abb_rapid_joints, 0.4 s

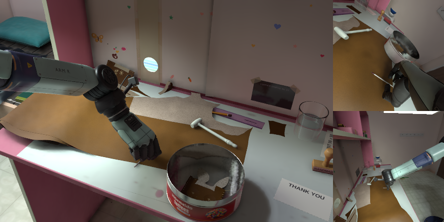R joints -89 67 -15 57 -30 63 108, 234 653 5, 5 -1 -100, 98 -17 5, 7, tips 17 31 106, 18 63 108, 6 44 74, -10 40 66, -21 39 59. Camera 566 71 675, -33 72 -61, 91 42 0
MoveAbsJ [-89.3,67.1,-15.0,56.7,-29.6,62.9,107.9], vmax, fine, tool0;
g_MoveTo 6.9;
Set_thumb [17.4,31.2,106.5];
Set_index [18.0,62.6,107.7];
Set_middle [6.3,43.6,73.9];
Set_ring [-9.8,40.4,66.1];
Set_little [-21.3,39.3,59.3];

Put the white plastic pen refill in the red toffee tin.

MoveAbsJ [-89.3,68.2,-15.0,56.3,-29.6,62.2,108.5], vmax, fine, tool0;
g_MoveTo 7.0;
Set_thumb [17.4,31.3,106.5];
Set_index [18.0,62.5,107.6];
Set_middle [6.3,43.6,74.0];
Set_ring [-9.8,40.4,66.2];
Set_little [-20.8,39.2,58.4];
